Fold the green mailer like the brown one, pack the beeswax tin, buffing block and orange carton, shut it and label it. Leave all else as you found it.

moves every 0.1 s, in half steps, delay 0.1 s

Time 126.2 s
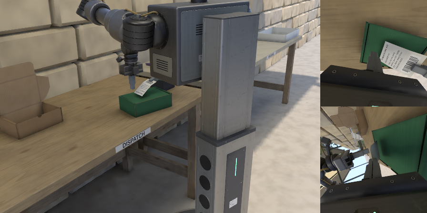C522 R484629652425534443527594521000e597583684 L462633635500600500579500562000e427530598

R502524500
R504540501
R503546504 L502500502
R503546506 L509506506
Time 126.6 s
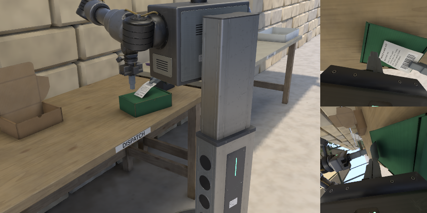C522 R484633652426534443527594521000e596585683 L462633635500600500579500562000e427530598

R505538503 L519514513
R506528501 L533522524e536514526
R504518501 L545528532500502500500
R502510502 L550532535
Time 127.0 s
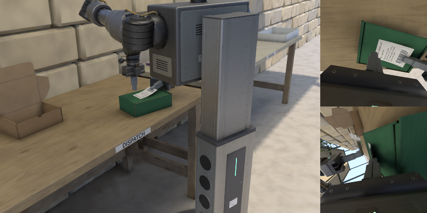C522 R485641653425534443527594521000e595589681 L465636638500600500579500562000e430532600

L545534532
L533534524
L519532515
L509524506
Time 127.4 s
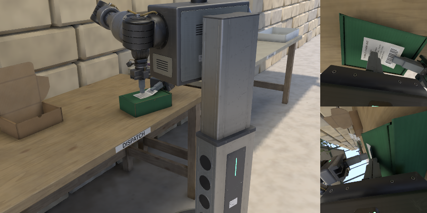C522 R485643653425534443527594521000e595589681 L474642644500600499579501561000e440538607

L505518503
L502510502
hold
hold
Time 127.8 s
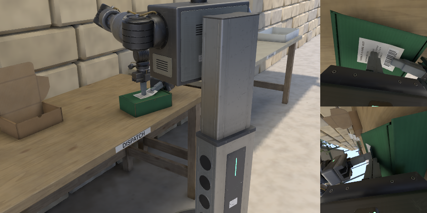C522 R485643653426535443528594521000e595589681 L475645645500600500579500561000e442541608

R498492500498500500514
R498488500
R498486500
R500492502
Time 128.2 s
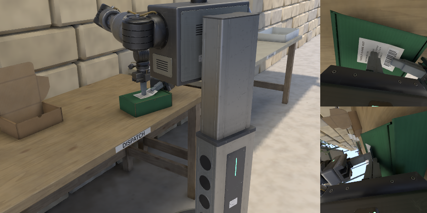C522 R485642653426535443528594522001e595589681 L475645645499600500579500561000e442541608

R512496510
R528492519
R549482533e542470508
R565472542e555460510 L498504498500500500540
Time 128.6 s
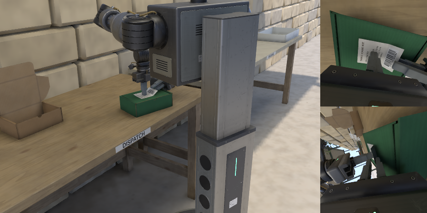C522 R487640654425534443527594521014e597588682 L476645645500600500579500561000e442541608

R574460547 L502498502500500500540
R580450543 L505490505500500500540
R579444540 L507484507500500500540
R574448532 L509482506500500500540
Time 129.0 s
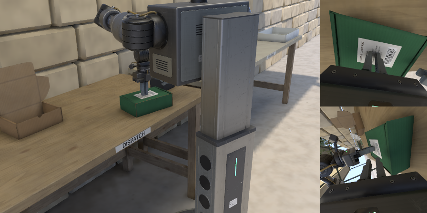C522 R502633663425535443528594521014e610579683 L476645646500600501579500561018e442540608

R556460524 L507488503500500500540
R536474515 L502496502500500500534
R516488507 L498506500
L498516500
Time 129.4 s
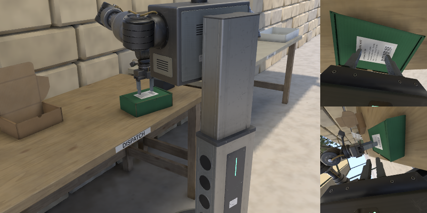C522 R514624668425534443528594521014e620572682 L478642647500600501579500561075e443539608

R500498500 L500520500
L502518498
L500510498
hold
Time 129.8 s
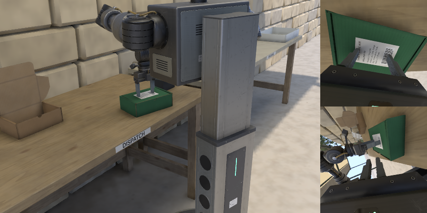C522 R514624669425534443528594521014e621571682 L477645647500600501579500561080e444541608

hold
R498502500 L500506498498500498500
hold
hold
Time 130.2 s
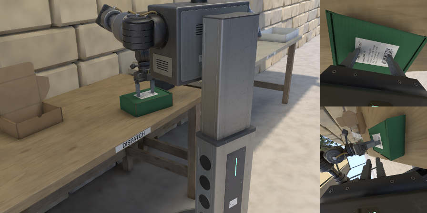C522 R514624669425534443527594521014e621571682 L477645647500600500579500561080e444541608

hold
R500500500500500500540 L500490498
R500500500500500500540 L497472496
R500500500500500500540 L487446488
R500498498500500500540 L474430472
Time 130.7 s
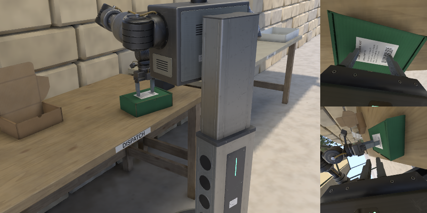C522 R514624669425534443527594521022e621571682 L477643647500600500579500561080e443540608

R500498498500500500533 L454428454e444432462
L441436438
L432444432
L434452433
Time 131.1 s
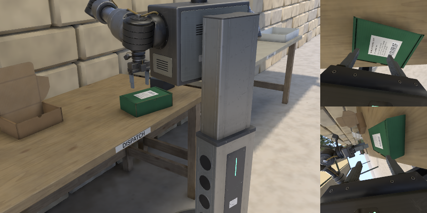C522 R514624669425534443527594520069e621571682 L469630638500600500579500561080e433528601

L447464449
L464476464
L484488483
L495496493
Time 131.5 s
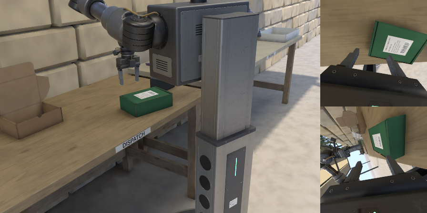C522 R514624669425534443527594520069e621571682 L459622628500600500579500561080e421521591

hold
hold
hold
hold
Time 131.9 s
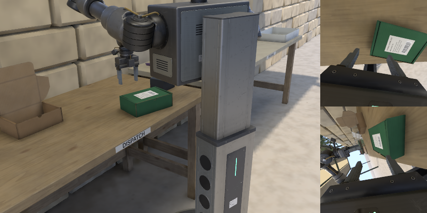C522 R514624669425534443527594520069e621571682 L458621627500600500579500561080e420520590

hold
hold
hold
hold
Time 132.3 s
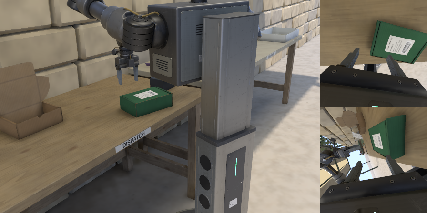C522 R514624669425534443527594520069e621571682 L458621627500600500579500561080e420520590

hold
hold
hold
hold
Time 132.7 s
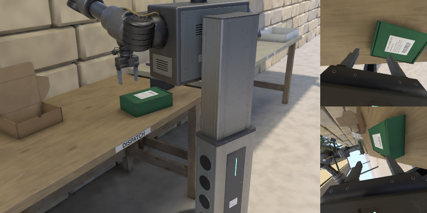C522 R514624669425534443527594520069e621571682 L458621627500600500579500561080e420520590

hold
L500500500
done
